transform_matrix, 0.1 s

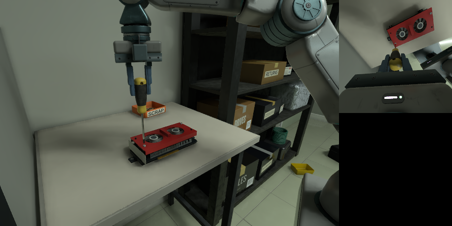R 573 245 224, -1 -1 -100, -56 -83 2, 31. Base. Camera 228 559 332, 58 -74 -35, -78 -62 0
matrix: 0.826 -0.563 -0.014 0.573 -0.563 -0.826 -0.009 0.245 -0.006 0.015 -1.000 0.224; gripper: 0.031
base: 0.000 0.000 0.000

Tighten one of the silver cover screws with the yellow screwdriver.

matrix: 0.994 -0.109 -0.008 0.574 -0.109 -0.994 -0.002 0.245 -0.008 0.003 -1.000 0.225; gripper: 0.000
